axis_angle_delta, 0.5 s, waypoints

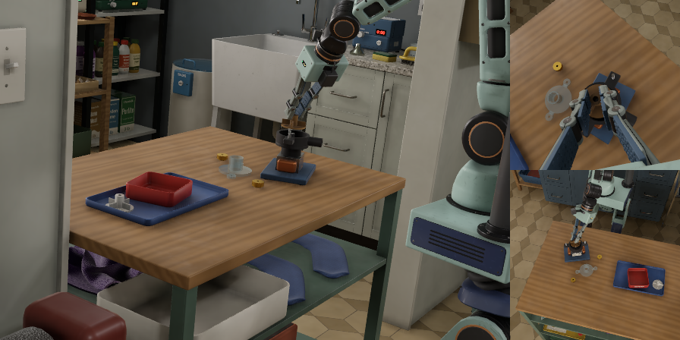R 529 19 1041, 52 -17 -84, -31 -95 0, 17. Base. Camera -704 1561 1469, 63 -72 -28, -73 -67 10

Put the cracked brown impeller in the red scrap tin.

position: -0.1 -0.1 1.2; rotation: -0.21 0.96 -0.20 0.3; gripper: 0.0
base: 0.0 0.0 0.0
